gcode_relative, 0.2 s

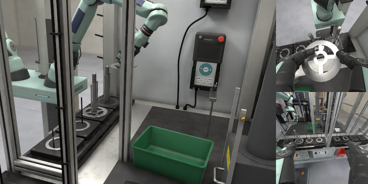R 507 -17 492, 13 86 -49, 99 -16 -1, 152, tips 0 -92 177, 15 90 178, -15 90 178. L 151 615 316, -2 -57 -82, -99 13 -6, 84, tips 0 57 177, 15 -30 175, -15 -70 178. Camera 1321 1021 596, -91 -25 -34, -29 96 5

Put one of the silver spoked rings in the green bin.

T2 G91 G1 X24.6 Y27.2 Z-7.8 A0.2 B0.1 C8.0 S69.6
